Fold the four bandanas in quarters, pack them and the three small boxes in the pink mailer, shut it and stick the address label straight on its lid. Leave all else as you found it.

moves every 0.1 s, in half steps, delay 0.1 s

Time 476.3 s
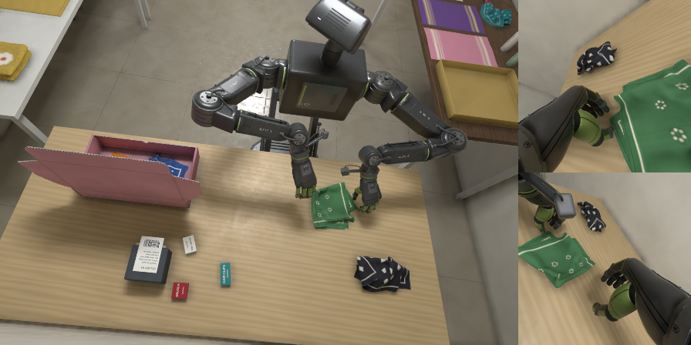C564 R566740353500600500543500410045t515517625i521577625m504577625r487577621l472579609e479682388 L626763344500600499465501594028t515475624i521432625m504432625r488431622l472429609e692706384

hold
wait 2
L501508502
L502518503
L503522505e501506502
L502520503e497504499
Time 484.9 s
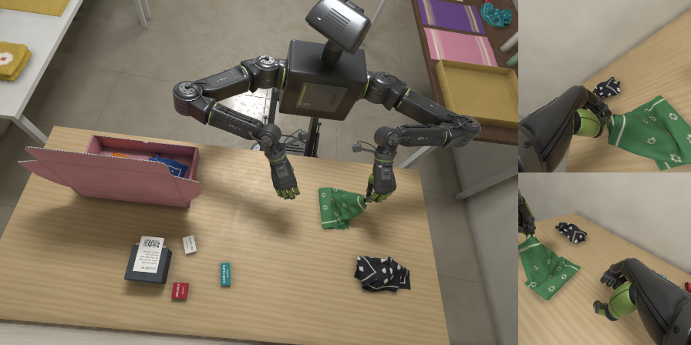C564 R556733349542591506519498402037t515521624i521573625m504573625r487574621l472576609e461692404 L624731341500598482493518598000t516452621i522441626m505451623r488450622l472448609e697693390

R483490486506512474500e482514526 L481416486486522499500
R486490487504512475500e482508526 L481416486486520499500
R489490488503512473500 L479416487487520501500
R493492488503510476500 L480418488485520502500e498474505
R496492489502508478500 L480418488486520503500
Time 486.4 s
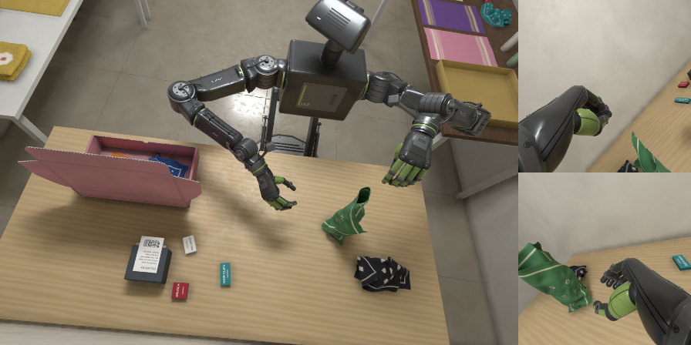C564 R554726337587548494493500400037t515521624i521573625m504573625r487574621l472576609e455704414 L605665327473584452540555574000t515448620i522444626m504450623r488451622l472449609e690676388

L499492503498502501500t503486493r500498500l500499500
R501498502 L502500503498500501500l500498500
Lm500504498
Lt503488494i498516494
Lt501496497i499510496m500501500
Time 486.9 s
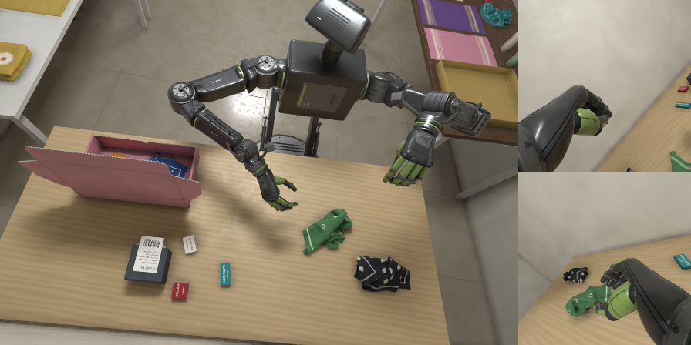C564 R554726337588547493493500400037t515521624i521573625m504573625r487574621l472576609e455704413 L604663327472583451540556572000t515448620i522444626m504450623r488450622l473447609e690676388

Lt500505500i500506498m500499501
Lt500510502i501503500m500497502
Li500502500
L503504501502500499500t499508502i500500501m500496501r500498500l500499500
L508520498503500498500t499514503i501490502m500492501r499491501l499492501
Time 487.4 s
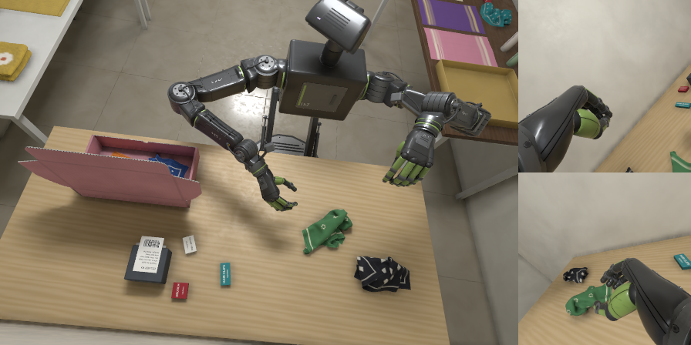C564 R554726337588547493493500400037t515521624i521573625m504573625r487574621l472576609e455704413 L604663327472583451540556572000t515455621i522445626m504448625r488449622l473447609e690676388

L516538491507498496500t500522503i500481501m500486501r499481501l498484501
L522556486510496494500t500524501i499479499m500482500r500479500l499478500
L523568483514496492500t500517500r501486499l501483499
L523572483514496492500t500508500m500489500r501491499l502490499
L523572483514496492500i500498499r500495500l501495499
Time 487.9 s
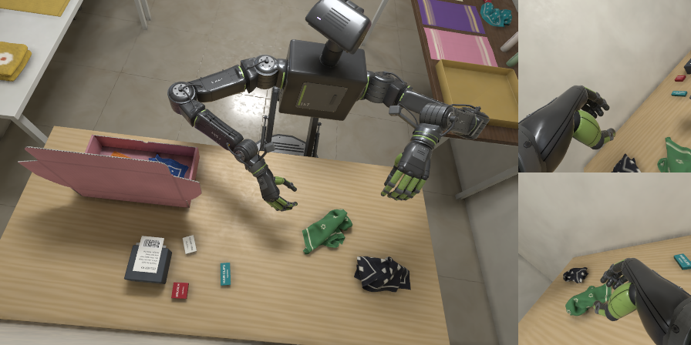C564 R554726337588547493493500400037t515521624i521573625m504573625r487574621l472576609e455704413 L609678324478588459541547578042t514483623i522423626m504428625r488427622l472424609e693683388

L522572481515496494500e508518502
L520572482515496494500t501499501i500501500
L520572482514496492500i499501500
L517572481514496492500
L515574482514496492500
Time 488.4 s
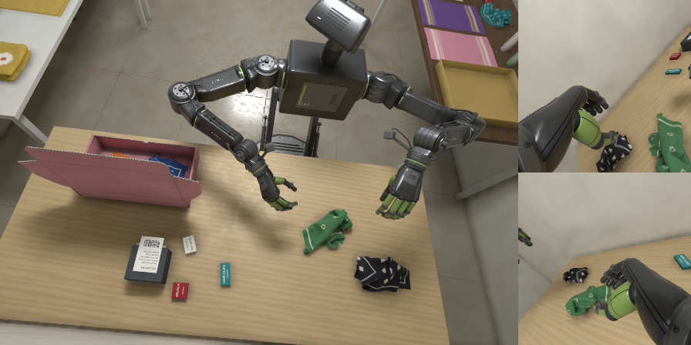C564 R554726337588547493493500400037t515521624i521573625m504573625r487574621l472576609e455704413 L615699318486595471541533585045t515483625i521423626m503423626r488423622l472421609e694688388

L515574482514496492500
L515572482514498492500
L514574483514500492500e496516493
L513574482513500495500e496518493
L511574483513500495500e490522487
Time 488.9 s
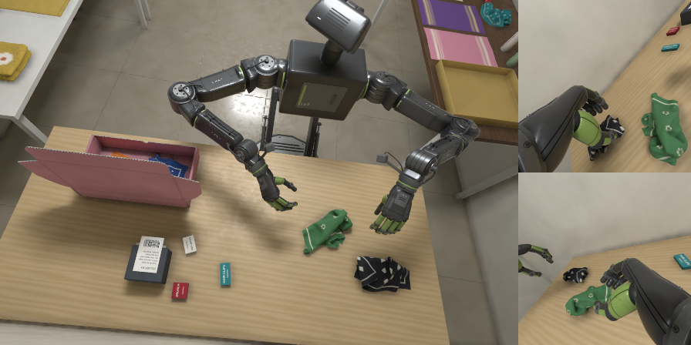C564 R554726337588547493493500400037t515521624i521573625m504573625r487574621l472576609e455704414 L619718314492598483541519589044t515483625i521423626m503423626r488423622l472421609e693693386

L511574483512500493500e490522487
L509568483510500494500e488516486
L508552489509500495500
L504532495505500497500
L502512499
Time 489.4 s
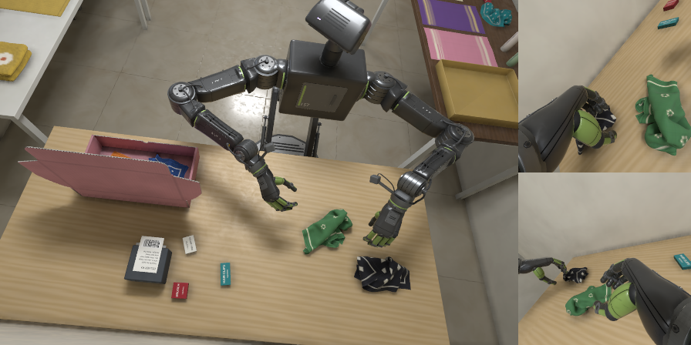C564 R554726337588547493493500400037t515521624i521573625m504573625r487574621l472576609e455704414 L622738309498600495542506591044t515483625i521423626m503423626r488423622l472421609e691698383

hold
hold
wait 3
L503496501
hold
hold
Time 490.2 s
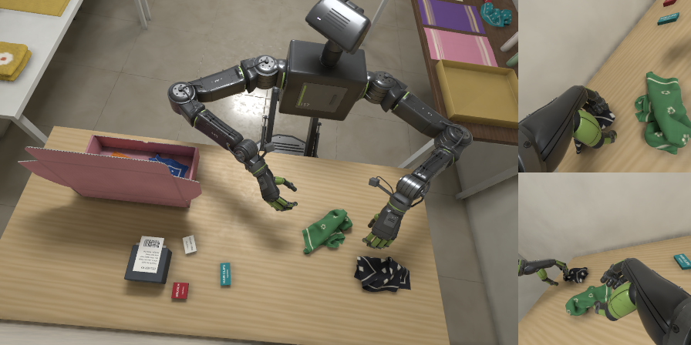C564 R554726337588547493493500400037t515521624i521573625m504573625r487574621l472576609e455704414 L622739309498600495541506591044t515483625i521423626m503423626r488423622l472421609e691699383

hold
L489508504502494499500t500494500i500506500m501506500r500506500l500507500
L476522506502488499500
L466536510503482498500t500498500i500502500m500502500
L462542510504478500500t500492498i500504499m500502499
L464546509504476500500t500499500i500501500m500501500
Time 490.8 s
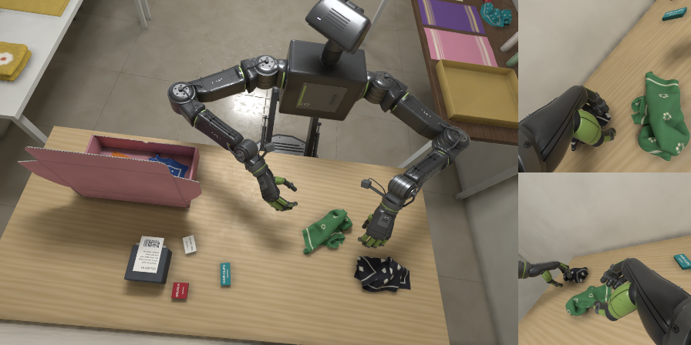C564 R554726337588547493493500400037t515521624i521573625m504573625r487574621l472576609e455704414 L617745310499600497532503595035t515478625i521428626m504428626r488429622l472427609e686701379

L473550508503476498500
L481552506502478499500
L489552504502482499500
L493554504500486500500
L497554502497490499500e487522493
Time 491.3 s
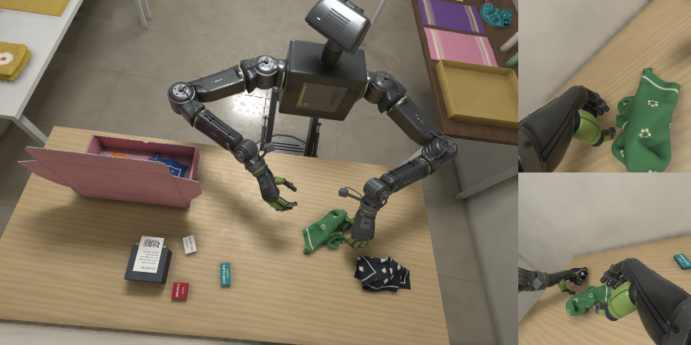C564 R554726337588547493493500400037t515521624i521573625m504573625r487574621l472576609e455704414 L611758311500600500513500599033t515477625i521429626m504429626r488429622l472427609e680706375

L499544503e491518496
L499530503498496501500e497514499
L501516502
L501502502500500500500
hold
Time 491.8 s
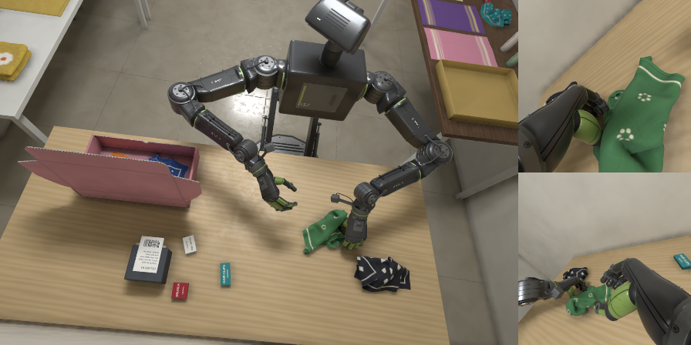C564 R554726337588547493493500400037t515521624i521573625m504573625r487574621l472576609e455704414 L610769311500600499507501600033t515477625i521429626m504429626r488429622l472427609e679710374

hold
Lt500494500i500506500m500505500r500506500l500505500
hold
L501500502t500494500i500507500m500506500r500506500l500505500
L501502502t500494500i500507500m500506500r500506500l500505500
Li500507500m500506500r500506500l501505500
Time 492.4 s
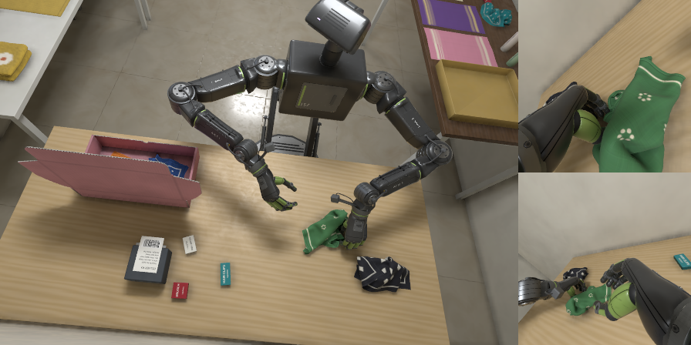C564 R554726337588547493493500400037t515521624i521573625m504573625r487574621l472576609e455704414 L610769311500600499508501600020t515471625i521436626m504435626r488435622l472433609e679710374

L501500502t500495500i500507500m500506500r500506500l501505500
L501502502t500494500i500507500m500506500r500506500l500505500
Lt500494500i500507500m500506500r500506500
Lt500494500i500508499m500506500r500506499l500504500
Lt500494500i501508498m500506500r500506499l500504500
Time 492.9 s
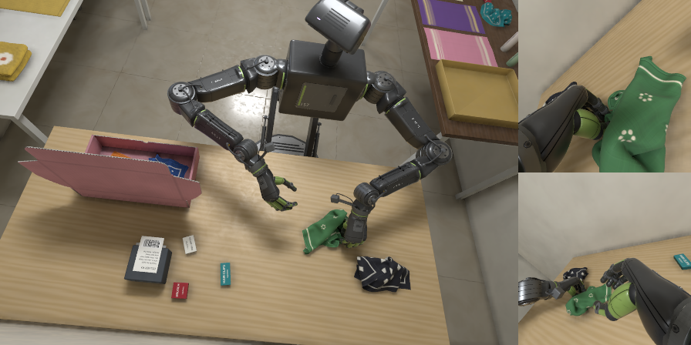C564 R554726337588547493493500400037t515521624i521573625m504573625r487574621l472576609e455704414 L610769311500600499508501600002t515463625i521446627m504445626r488445622l472440609e678710374

Lt500493499m500506499r500506500l500504500
Lt500495499m500506499l500504500
Lt500492497i499506498m500502498r500504500l500508500
Lt501484494i498510496m500503498
Lt502477491i497514495m500504498
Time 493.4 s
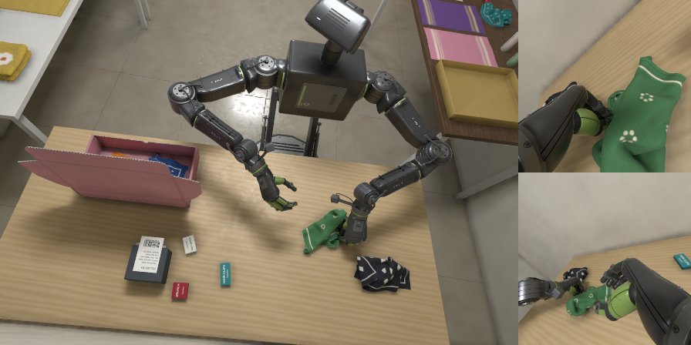C564 R554726337588547493493500400037t515521624i521573625m504573625r487574621l472576609e455704414 L610769311500600499508501600000t515461625i522449626m504451625r487453622l472449609e678710374

Lt503476490i498514494m500504498l501501500
Lt504478491
hold
hold
hold
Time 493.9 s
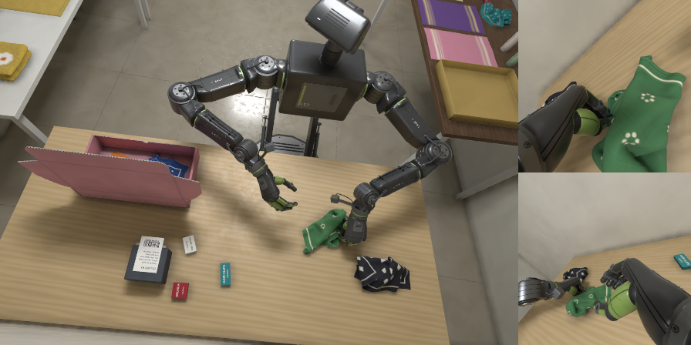C564 R554726337588547493493500400037t515521624i521573625m504573625r487574621l472576609e455704413 L610770311500600499508501600000t513456624i525452625m504451625r488454622l472451609e678710374

hold
L501502502
Li495511495
hold
L501500502
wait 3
L504492503t506473487i497517492m501508496
L505480502t507471485i496519491
L507466501t507470485
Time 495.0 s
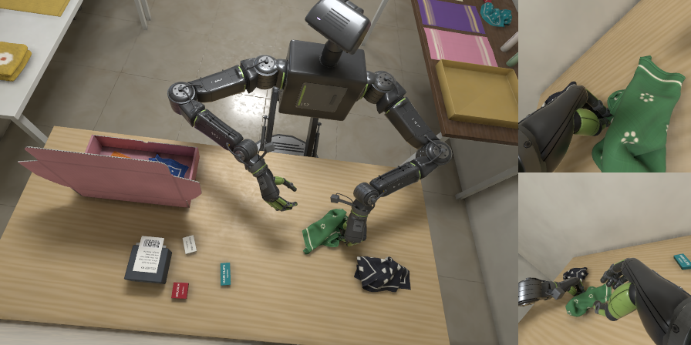C564 R554726337588547493493500400037t515521624i521573625m504573625r487574621l472576609e455704414 L610769311500600499508501600000t511455623i521450625m503450625r488454622l472451609e679710374

L507458501
L505454502497500499500
L505456504497502499500m502509496
L506456503496504500500
L506456503496504500500
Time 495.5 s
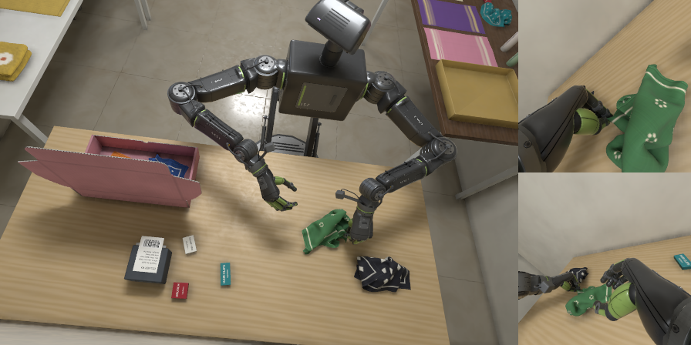C564 R554726337588547493493500400037t515521624i521573625m504573625r487574621l472576609e455704414 L612758311500600497509503600000t512454623i522451625m503450625r488454622l472451609e681705375

L506456506497504502500t507471484e510476506
L506454506497504502500
L507456505496504500500
L506458506496504500500
L503466505496504500500
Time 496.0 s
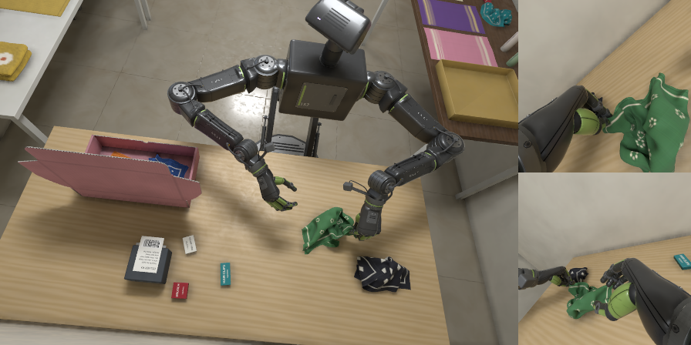C564 R554726337588547493493500400037t515521624i521573625m504573625r487574621l472576609e455704414 L613747312499600494512506599000t512454623i522451625m503450625r488454622l472451609e684701377

L502476503
L502488503
hold
hold
hold
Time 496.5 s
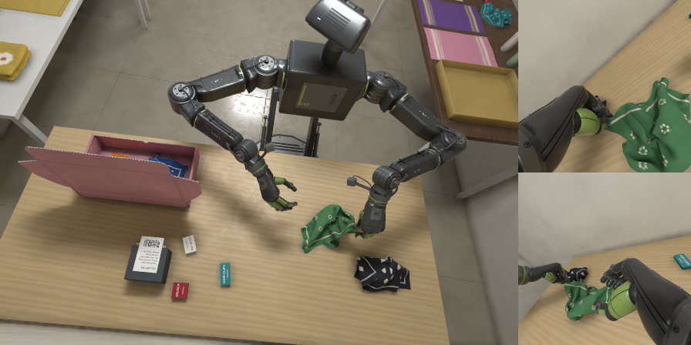C564 R554726337588547493493500400037t515521624i521573625m504573625r487574621l472576609e455704414 L614742313499600492514508599000t512454623i522451625m503450625r488454622l472451609e685699378

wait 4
L498480505497502502500
L496460509492504502500
L496442514489506501500
L495432516488508502500
L494426517488506502500e508474510
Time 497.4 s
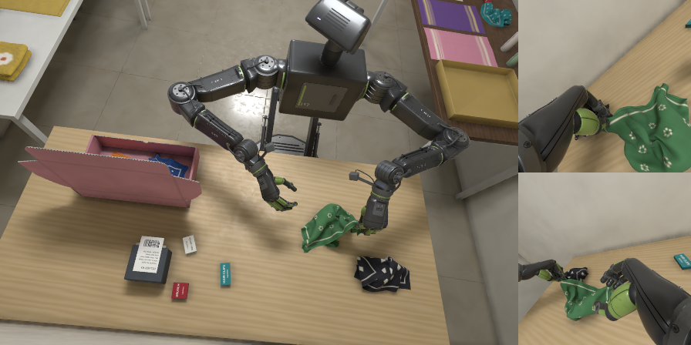C564 R554726337588547493493500400037t515521624i521573625m504573625r487574621l472576609e455704414 L613733314497599486517515597000t512454623i522451625m503450625r488454622l472451609e687696380

L494426517488506502500e509468511
L491424517489508504500
L493424516489508504500
L494426517488508502500
L494426517486506503500
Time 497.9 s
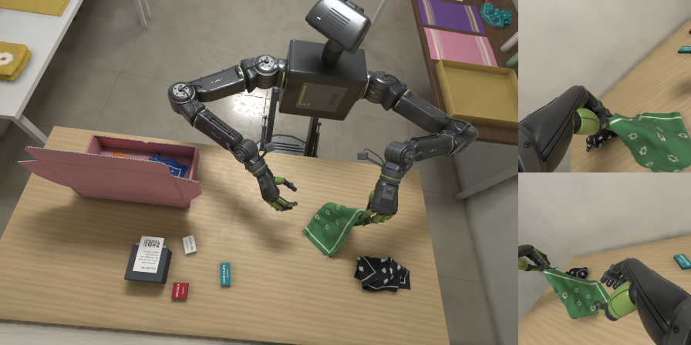C564 R554726337588547493493500400037t515521624i521573625m504573625r487574621l472576609e455704414 L610712318493596474523527593000t512454623i522451625m503450625r488454622l472451609e689689383

L493426516486506503500
L494426515487508505500
L493428516489508504500e503476510
L493426516487508505500e501472511
L493426516487506505500
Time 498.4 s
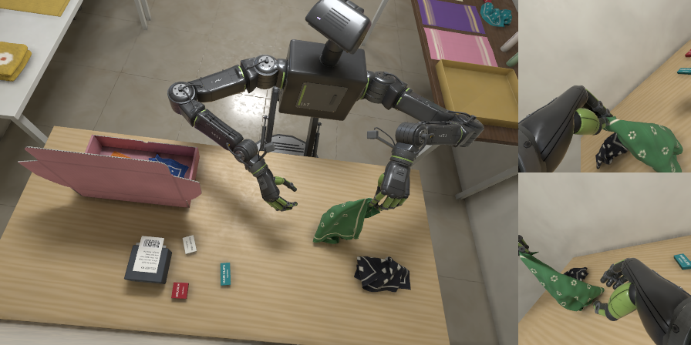C564 R554726337588547493493500400037t515521624i521573625m504573625r487574621l472576609e455704413 L608692322488592463529539587000t512454623i522451625m503450625r488454622l472451609e689682385

L495426516487506505500
L493426516487508505500
L493426516487508505500
L493424516487508505500
L494426515487508505500
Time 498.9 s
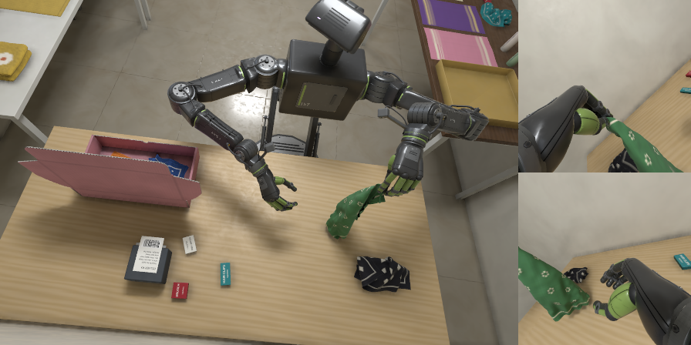C564 R554726337588547493493500400037t515521624i521573625m504573625r487574621l472576609e455704413 L606672325481586453532551580000t512454623i522451625m503450625r488454622l472451609e688677386

L495444512490506503500
L496462509493504504500e498486505
L498480505
hold
hold
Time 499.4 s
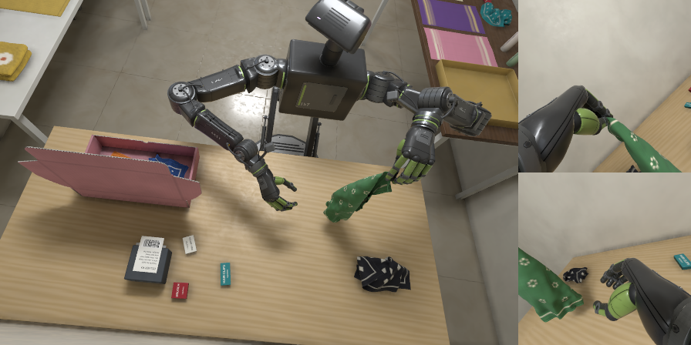C564 R554726337588547493493500400037t515521624i521573625m504573625r487574621l472576609e455704413 L605661327476582448534557575000t512454623i522451625m503450625r488454622l472451609e688674387

hold
hold
hold
hold
hold
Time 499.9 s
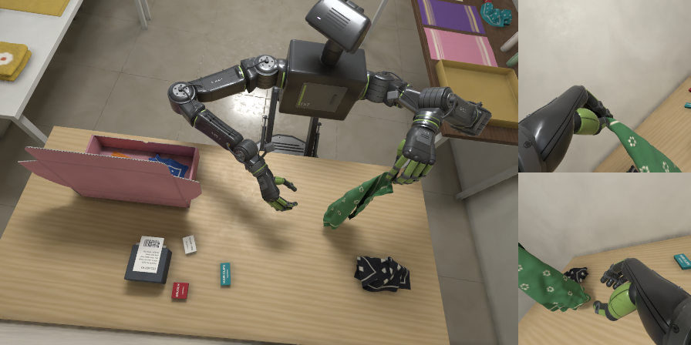C564 R554726337588547493493500400037t515521624i521573625m504573625r487574621l472576609e455704413 L605661327476582448534557575000t512454623i522451625m503450625r488454622l472451609e688674387

hold
hold
hold
hold
hold
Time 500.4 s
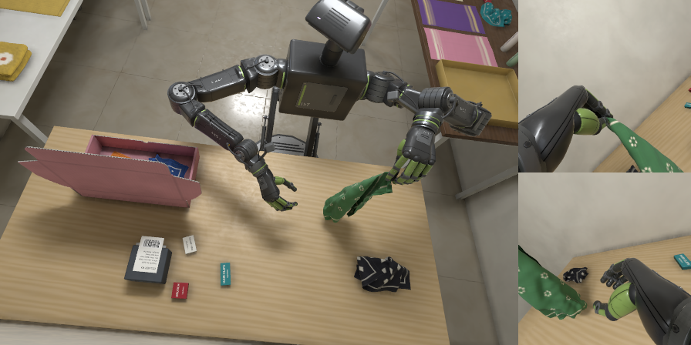C564 R554726337588547493493500400037t515521624i521573625m504573625r487574621l472576609e455704413 L605661327476582448534557575000t512454623i522451625m503450625r488454622l472451609e688674387

hold
L501498502500508500500
L501496502500516500500
L501496502500524500500
L500496500500530500500
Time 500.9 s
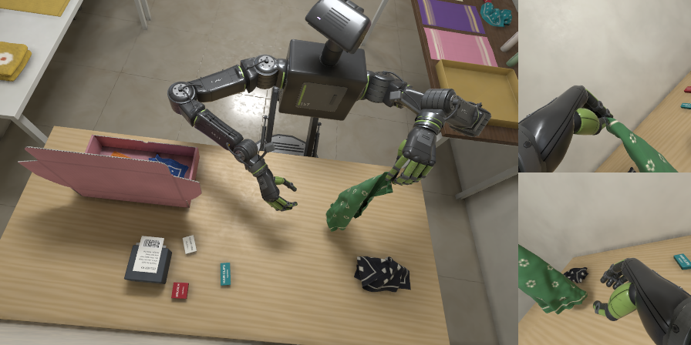C564 R554726337588547493493500400037t515521624i521573625m504573625r487574621l472576609e455704413 L604661327473582450538557573000t512454623i522452625m503450625r488454622l472451609e689676387

L500496500500534500500
L500496500500534500500
L500496500501534502500
L497496499501534502500
L497496499500534500500
